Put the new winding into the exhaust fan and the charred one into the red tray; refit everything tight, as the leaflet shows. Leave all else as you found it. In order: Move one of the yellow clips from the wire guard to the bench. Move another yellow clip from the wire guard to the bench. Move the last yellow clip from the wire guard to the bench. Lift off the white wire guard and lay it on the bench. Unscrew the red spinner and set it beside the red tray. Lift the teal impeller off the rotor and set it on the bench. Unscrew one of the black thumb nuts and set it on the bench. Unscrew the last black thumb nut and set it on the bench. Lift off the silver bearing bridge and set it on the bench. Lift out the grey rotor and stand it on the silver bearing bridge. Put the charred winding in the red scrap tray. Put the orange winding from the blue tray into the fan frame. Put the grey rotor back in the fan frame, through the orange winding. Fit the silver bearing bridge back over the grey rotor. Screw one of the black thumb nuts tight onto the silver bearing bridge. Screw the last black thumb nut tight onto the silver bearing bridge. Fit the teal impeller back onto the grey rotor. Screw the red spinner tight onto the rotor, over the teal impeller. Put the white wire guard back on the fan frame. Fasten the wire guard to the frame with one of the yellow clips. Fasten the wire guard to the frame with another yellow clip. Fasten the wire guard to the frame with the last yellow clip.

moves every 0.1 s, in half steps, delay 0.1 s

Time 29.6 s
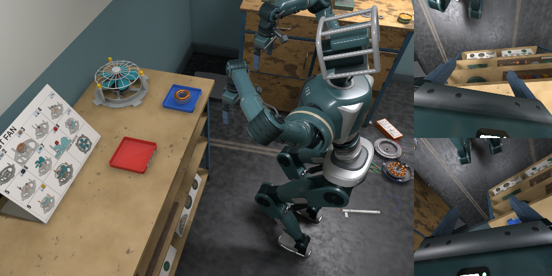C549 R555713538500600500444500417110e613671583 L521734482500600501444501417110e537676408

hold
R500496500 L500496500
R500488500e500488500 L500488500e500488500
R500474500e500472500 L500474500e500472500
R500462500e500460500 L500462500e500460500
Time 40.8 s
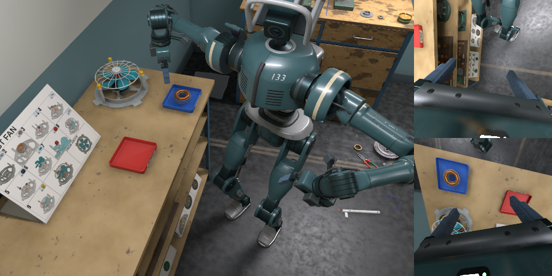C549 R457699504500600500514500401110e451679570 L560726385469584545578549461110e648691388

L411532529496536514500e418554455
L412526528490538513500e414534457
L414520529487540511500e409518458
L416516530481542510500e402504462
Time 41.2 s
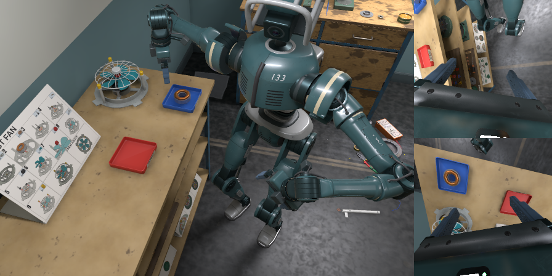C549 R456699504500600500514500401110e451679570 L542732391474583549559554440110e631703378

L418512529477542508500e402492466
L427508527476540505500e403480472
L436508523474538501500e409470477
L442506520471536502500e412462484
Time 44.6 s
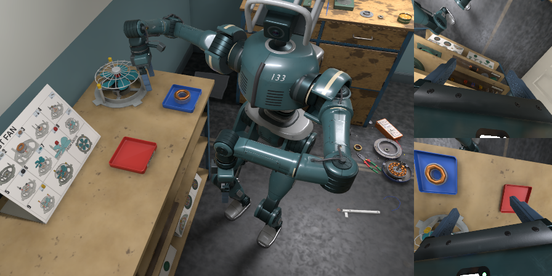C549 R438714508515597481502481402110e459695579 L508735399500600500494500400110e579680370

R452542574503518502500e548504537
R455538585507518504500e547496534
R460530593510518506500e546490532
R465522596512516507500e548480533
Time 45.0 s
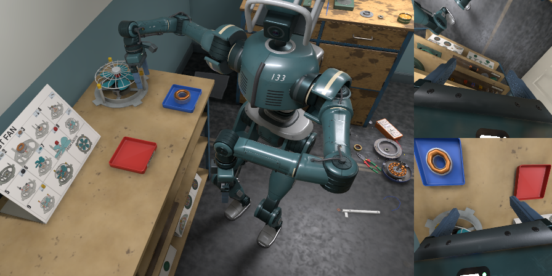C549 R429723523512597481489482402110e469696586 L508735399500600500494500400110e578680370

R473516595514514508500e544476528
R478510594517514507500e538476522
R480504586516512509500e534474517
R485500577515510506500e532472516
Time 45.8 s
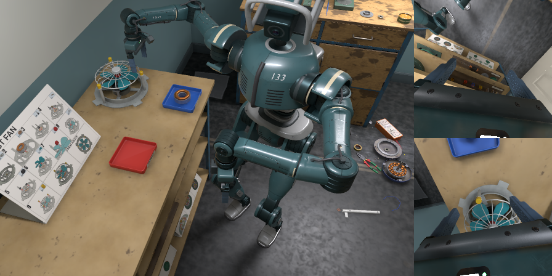C549 R420726557501600498474498404110e484687595 L508735399500600500494500400110e578680370

R499500509
hold
R500500500
hold
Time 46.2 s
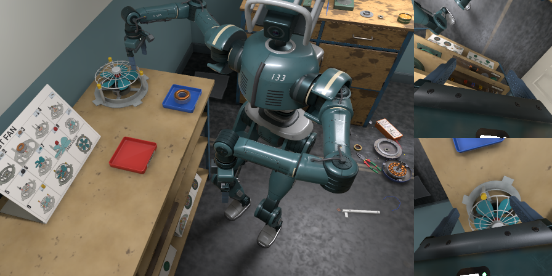C549 R420726560500600500473500404110e485685595 L508735399500600500494500400110e578680370

R500502500500500500460
R498518499500500500460
R498538499500500500460
R497550501500500500460
R497550501500500500460
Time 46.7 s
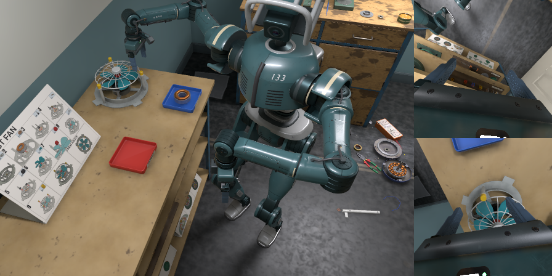C549 R419730560500600500473500404089e485685595 L508735399500600500494500400110e578680370

R498534499500500500460
R498514499500500500461
hold
hold
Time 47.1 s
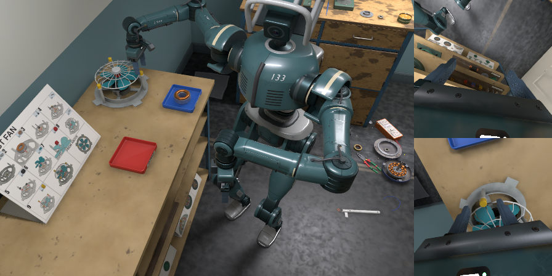C549 R419737560500600500473500404053e485685595 L508735399500600500494500400110e578680370

hold
hold
hold
R500508500499500502500
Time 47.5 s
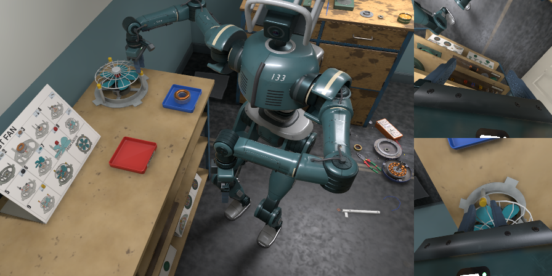C549 R419737560500600500473500404032e485685595 L508735399500600500494500400110e578680370

R502518501499500502494
R502524501e503508502
R500524500e502510501 Le500502500
R500516500 L500500500
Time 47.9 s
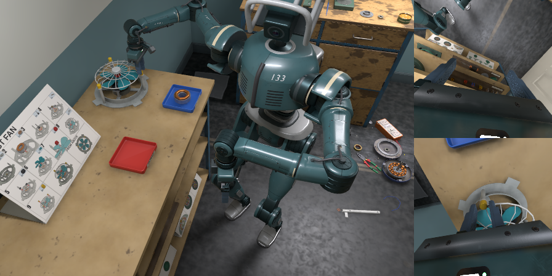C549 R419741560499600500473500404026e486686595 L508735399500600500494500400110e578680370

R500508500
hold
hold
R500500500500500500474
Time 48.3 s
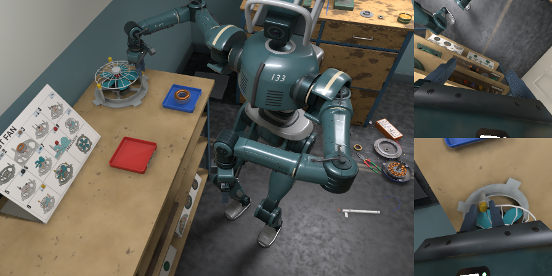C549 R419742560499600500473500404026e486686595 L508735399500600500494500400110e578680370

hold
hold
hold
hold
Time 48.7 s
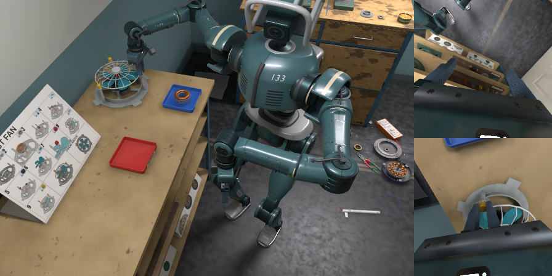C549 R419742560499600500473500404016e486686595 L508735399500600500494500400110e579680370

R500498500
R500494500
R500486500
R500478500
R502476501
R500478500
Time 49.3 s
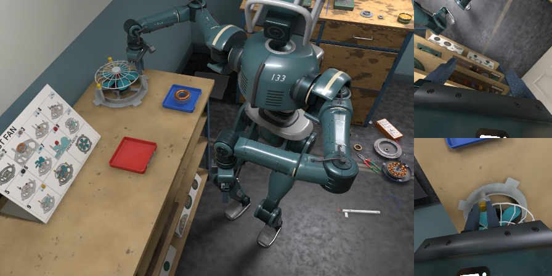C549 R419739560499600500473500404016e486686595 L508735399500600500494500400110e578680370

R500486500
hold
R500500500
hold
R502496497
R509484480
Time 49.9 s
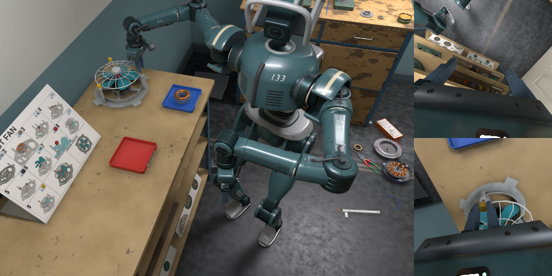C549 R419737560499600500473500404016e486686595 L508735399500600500494500400110e578680370

R517476459
R524488442
R529506434e484504495
R535522421e478506494
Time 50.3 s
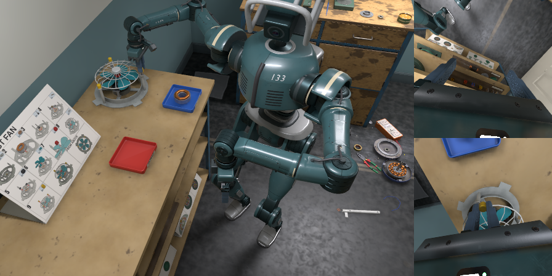C549 R422734552499600500473500404016e484685595 L508735399500600500494500400110e578680370

R539530409e469504489
R542532409498500499500e464498486
R539530414e459498483
R537528417e455498478
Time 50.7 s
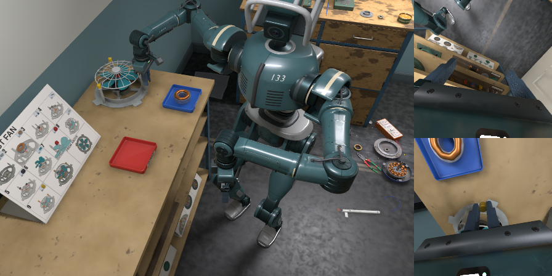C549 R430739535499600500473500404016e479686593 L508735399500600500494500400110e578680370

R537528417e449500473
R537526417e443500467
R538526418e440500460
R537528420e438500452
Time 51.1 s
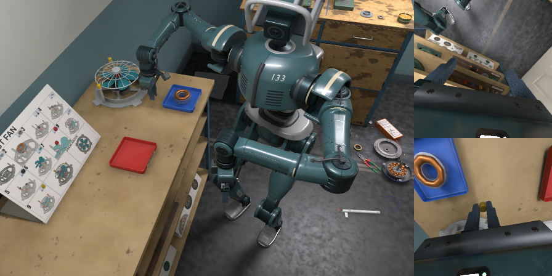C549 R437745517499600500472500404016e468685586 L508735399500600500494500400110e578680370

R536528419e435504444
R537528417
R537528417
R536528419
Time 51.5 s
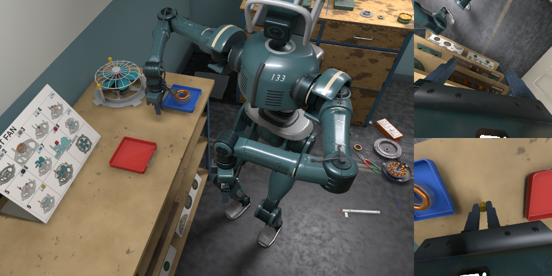C549 R445751500499600500472500404016e454686575 L508735399500600500494500400110e578680370

R536528419
R539530414e445510403
R541532410
R535532421
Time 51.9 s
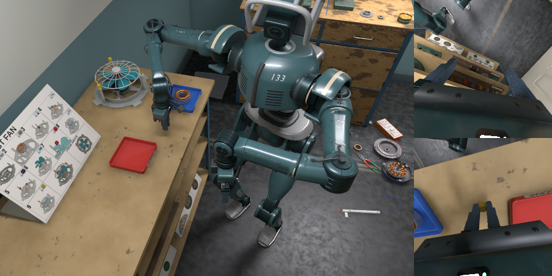C549 R453757483499600500472500404016e442689556 L508735399500600500494500400110e578680370

R527534442
R513534470498502499500
R503530490
R500524500
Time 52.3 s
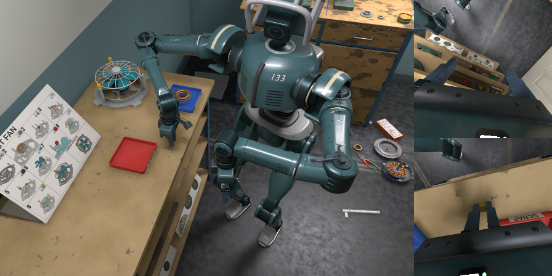C549 R458764470499600500472500404016e436692540 L508735399500600500494500400110e578680370

R500516500
R500508500
hold
hold
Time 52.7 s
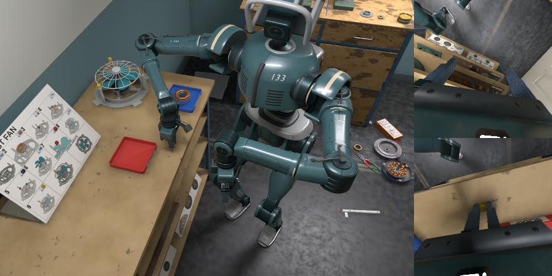C549 R458767470499600499472499404016e436693540 L508735399500600500494500400110e578680370

R500506500500500500511
hold
R500504500
hold
R499490502
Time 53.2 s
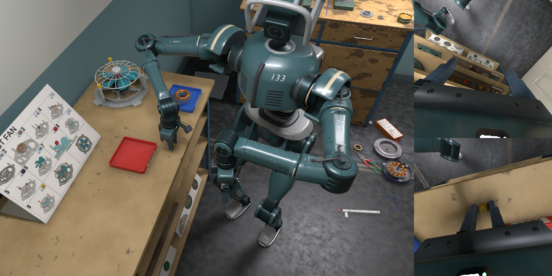C549 R458768470499600500472499404027e436694539 L508735399500600500494500400110e578680370

R500474500
R493460505500508500505
R479456516500522500500
R458458533500534500500
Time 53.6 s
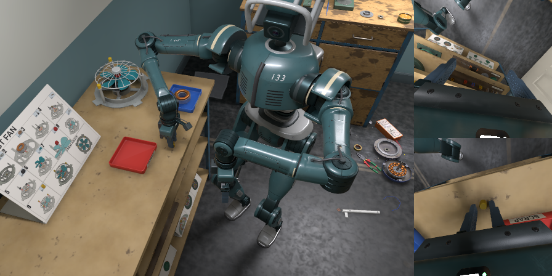C549 R458763470499600499470499405027e436692541 L508735399500600500494500400110e579680370

R436464551500538500500
R424468560500538500500
R425472561501538498500
R429474558501538498500
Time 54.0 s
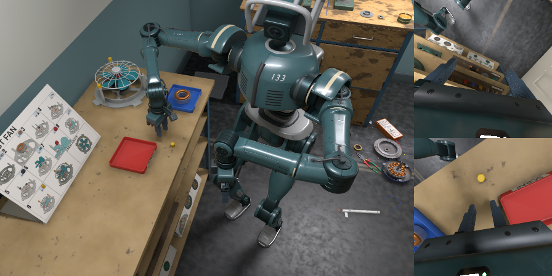C549 R446755480499600499447499415032e441689554 L508735399500600500494500400110e579680370

R430474557500538500500
R428476556502538501500
R429476554502540501500
R429476554500538500500
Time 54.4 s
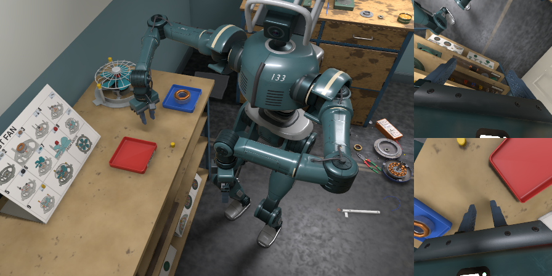C549 R431750492500600500425500433032e447687565 L508735399500600500494500400110e578680370

R430474557500538500500
R430474557500538500500
R431474555502538501500
R431474555502538501500
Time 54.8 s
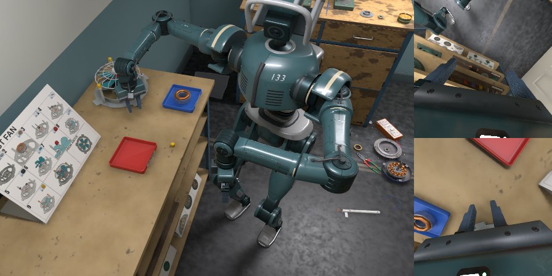C549 R417745504500600499410500457032e451686571 L508735399500600500494500400110e579680370

R430474557500538500500
R428474556499538502500
R428476556501538503500
R428476556502538501500
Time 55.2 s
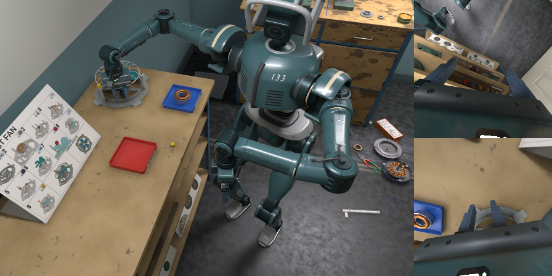C549 R402739515500600499401500483032e452685572 L508735399500600500494500400110e579680370

R428478556500538500500
R427480557500538500500
R423482561502538501500
R427488557502538501500
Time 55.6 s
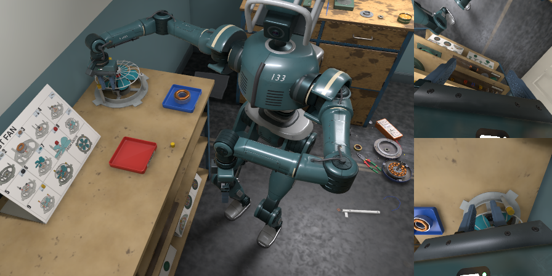C549 R387734527500600499401500511032e450685569 L508735399500600500494500400110e578680370

R440500548501538503500e480494470
R460512532501530503500
R482522515
R495522504502504501500
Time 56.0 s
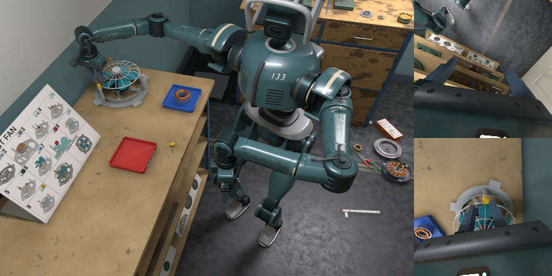C549 R375734537500600499407500536032e446684564 L508735399500600500494500400110e578679370

R500512500
hold
hold
hold
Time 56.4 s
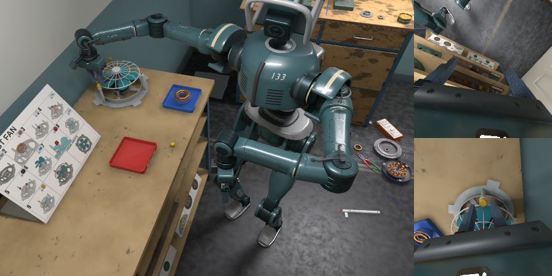C549 R375737538500600500407500537032e446685563 L508735399500600500494500400110e578679370

R498508499
R498518499498498499494
R500526500
R500526500500500500500
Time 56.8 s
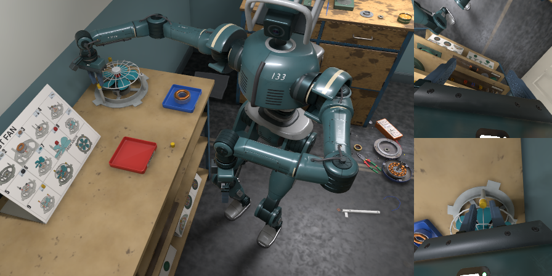C549 R374739537500600499407500537026e445685563 L508735399500600500494500400110e578679370

R500516500
R500506500
R500502500
hold
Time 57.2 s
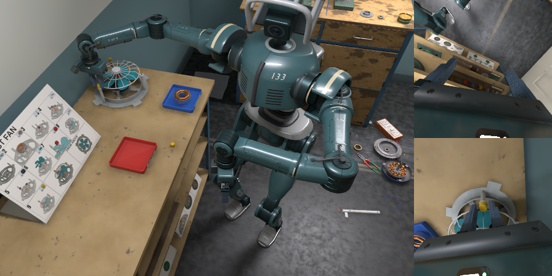C549 R374742537500600499407500537026e445686563 L508735399500600500494500400110e578679370

hold
R500500500500500500474
hold
hold
hold
